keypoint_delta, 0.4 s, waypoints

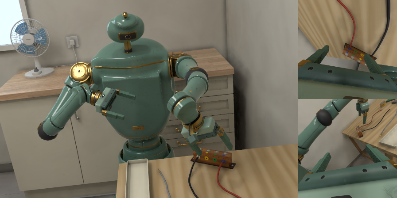R -150 533 1363, 91 27 -31, -39 36 -85, 110. L 155 608 1076, 47 87 14, -81 36 47, 110. Camera 708, -4 35 94, 99 11 0

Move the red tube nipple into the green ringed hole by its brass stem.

R500500500 L502510503533486480469514518
